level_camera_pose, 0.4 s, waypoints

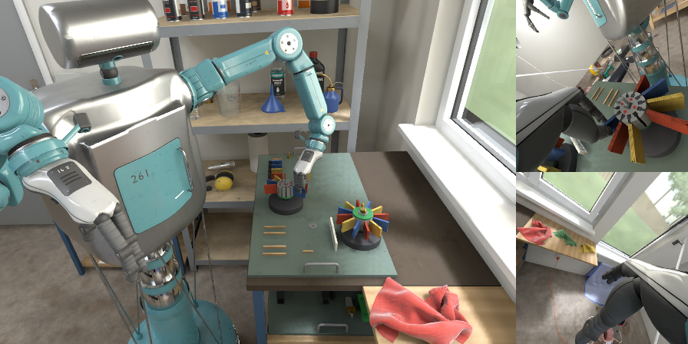R -224 323 340, 0 100 0, 81 0 -58, 96, tips 15 -12 123, 21 106 124, 4 106 125. L 110 642 930, -5 100 -2, 50 5 86, 0, tips 15 -39 125, 16 -57 126, 7 -45 63. Base. Camera 1541, -3 52 85, 100 6 0
R444581335500600500581500442096t500500500i500500500m500500500 L527661483495600498550505586000t500500500i500500500m500500500 B500500500

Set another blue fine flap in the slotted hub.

L527660482495600498550505586006t500508500i499494500m500500502
